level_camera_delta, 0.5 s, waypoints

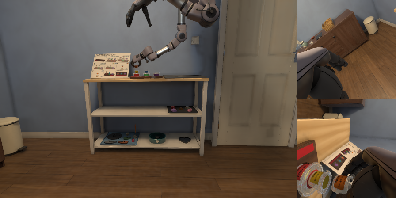R -123 -12 1615, -11 59 80, -99 0 -14, 32, tips 15 23 125, 22 69 126, 5 70 125, -12 41 60, -27 39 55. L -46 -228 924, 0 100 0, 100 0 -2, 96, tips 15 12 123, 26 -105 124, 5 -106 125, -16 -106 122, -40 -102 103. Base. Camera 913, 0 20 98, 100 2 0

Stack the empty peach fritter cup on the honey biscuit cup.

R501515502495501498485t500504499i500498499m500499499r500500500l500500500 L500500500 B500500500
